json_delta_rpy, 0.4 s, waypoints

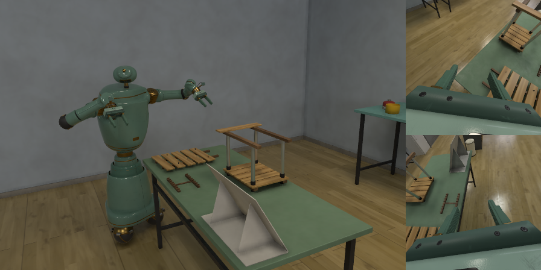R 552 -409 365, 78 -17 -60, -21 -98 1, 66. L 549 401 342, 74 9 -67, 8 -100 -5, 70. Base. Camera 2150 -1568 828, -62 73 -28, 77 64 -4

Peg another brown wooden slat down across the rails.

{"right": {"position": {"x": 0.1, "y": 0.1, "z": 0.0}}, "left": {"position": {"x": 13.8, "y": -33.4, "z": -46.9}, "rotation": {"roll": -3.2, "pitch": 1.2, "yaw": -28.4}, "grip": 0.60}, "base": {"forward": 0.0, "left": -0.2, "turn_left": 0.0}}
